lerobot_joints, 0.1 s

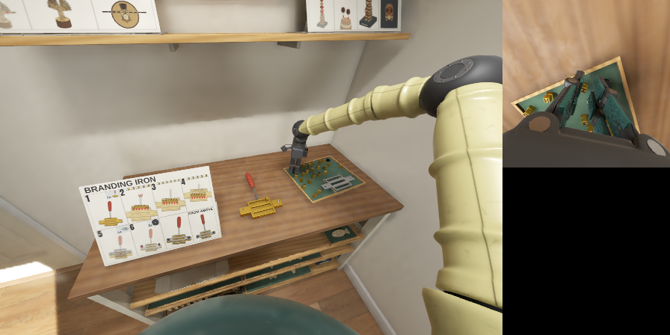R joints 120 20 32 84 -49 -54 -40, 858 -177 74, 0 -1 -100, 97 -25 0, 19. Torso joints 656. Base. Camera 135 6 665, 77 6 -64, 7 -100 0
{"j1.pos": 119.6, "j2.pos": 20.1, "j3.pos": 32.1, "j4.pos": 84.2, "j5.pos": -49.4, "j6.pos": -53.9, "j7.pos": -40.5, "grip.pos": 17, "t1.pos": 656.2, "forward.pos": 0.0, "left.pos": 0.0, "turn_left.pos": 0.0}

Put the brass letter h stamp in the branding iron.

{"j1.pos": 119.1, "j2.pos": 20.0, "j3.pos": 31.6, "j4.pos": 84.4, "j5.pos": -49.6, "j6.pos": -52.3, "j7.pos": -39.4, "grip.pos": 17, "t1.pos": 656.3, "forward.pos": 0.0, "left.pos": 0.0, "turn_left.pos": 0.0}
